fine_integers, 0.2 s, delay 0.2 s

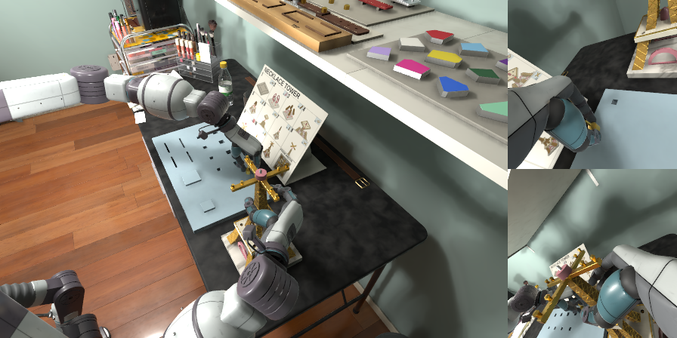R 680 -356 980, 17 94 -31, 98 -18 -1, 45, tips 21 26 153, 30 91 154, 6 91 154. L 829 -101 799, 0 -1 -100, -57 82 -1, 4, tips 22 -41 153, 24 -75 155, 9 -55 79. Base. Camera 372 -719 1540, 44 57 -70, 78 -63 -2
67998,-35629,98015,-15864,-13212,-11495,4478,2142,2581,15322,2968,9084,15444,588,9113,15440,82909,-10132,79857,9355,-29941,125,386,2153,-4081,15304,2368,-7508,15504,900,-5505,7926,0,0,0

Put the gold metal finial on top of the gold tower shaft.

67970,-35670,98020,-15862,-13211,-11499,4466,2152,2549,15327,2967,9095,15422,590,9068,15443,82833,-17336,88488,11209,-29346,2,0,2185,-4971,15101,2467,-6707,15196,899,-5581,7890,-13,-6,-3
